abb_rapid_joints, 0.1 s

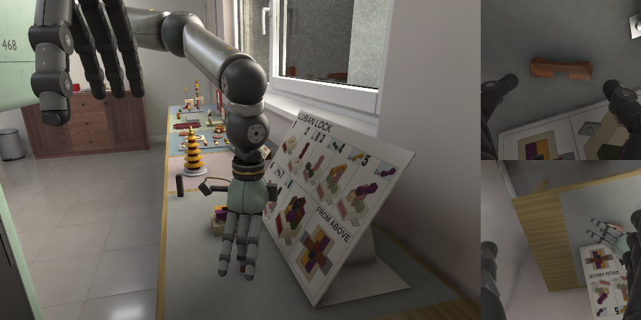R joints 157 61 -129 138 -84 35 69, 352 -301 369, 1 1 -100, 0 100 1, 126, tips 0 -75 145, 23 74 147, 0 74 147, -23 74 147. L joints 83 -12 -110 58 -71 3 53, 521 -105 47, 0 1 -100, 33 94 1, 86, tips 0 53 145, 23 -103 128, 0 -51 147, -23 -103 129. Torso joints 721. Base. Camera 471 -603 396, 7 94 -33, 100 -8 -3
T_ROB_R: MoveAbsJ [156.8,61.4,-129.0,138.4,-83.8,34.8,68.5], vmax, fine, tool0;
T_ROB_R: g_MoveTo 126.1;
T_ROB_R: Set_thumb [0.0,-75.3,145.1];
T_ROB_R: Set_index [23.0,73.6,146.7];
T_ROB_R: Set_middle [0.0,73.6,146.7];
T_ROB_R: Set_ring [-23.0,73.6,146.7];
T_ROB_L: MoveAbsJ [82.6,-12.2,-110.4,58.5,-70.5,3.3,53.1], vmax, fine, tool0;
T_ROB_L: g_MoveTo 85.5;
T_ROB_L: Set_thumb [0.0,52.6,145.4];
T_ROB_L: Set_index [23.0,-103.4,128.5];
T_ROB_L: Set_middle [0.0,-50.6,146.6];
T_ROB_L: Set_ring [-23.0,-102.7,128.9];
Set_torso [721.4];
Set_base [0.0,0.0,0.0];

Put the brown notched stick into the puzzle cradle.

T_ROB_L: MoveAbsJ [81.3,-12.5,-111.2,57.4,-69.6,2.7,52.6], vmax, fine, tool0;
T_ROB_L: g_MoveTo 85.6;
T_ROB_L: Set_thumb [0.0,51.8,145.3];
T_ROB_L: Set_index [23.0,-104.1,127.7];
T_ROB_L: Set_middle [0.0,-50.5,146.6];
T_ROB_L: Set_ring [-23.0,-103.3,128.4];
Set_base [-0.2,0.1,0.0];
